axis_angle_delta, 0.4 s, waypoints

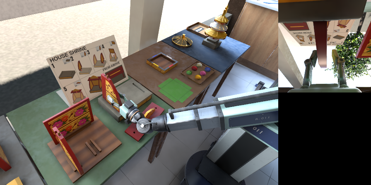R 405 -647 138, -2 -100 6, 100 -2 0, 45. Base. Camera 774 -180 772, -54 -45 -71, -70 71 9

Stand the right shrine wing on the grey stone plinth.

position: 0.0 0.8 0.4
base: 0.0 0.0 0.0
